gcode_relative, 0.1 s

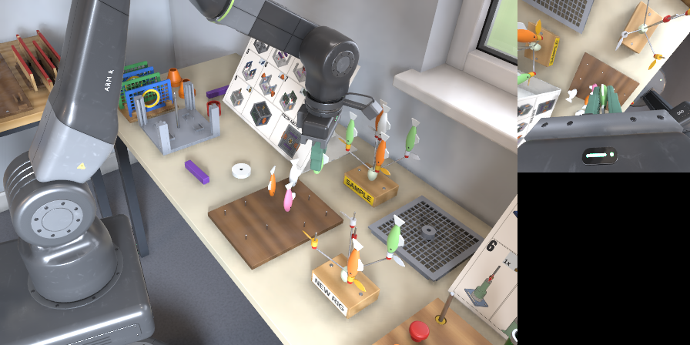R 541 12 978, 0 1 -100, -69 -73 0, 13. Base. Camera 168 -626 1548, 28 72 -64, 93 -36 1

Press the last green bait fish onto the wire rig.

G91 G1 X-5.7 Y-12.9 Z2.8 A0.1 B0.0 C-3.9 S0.0
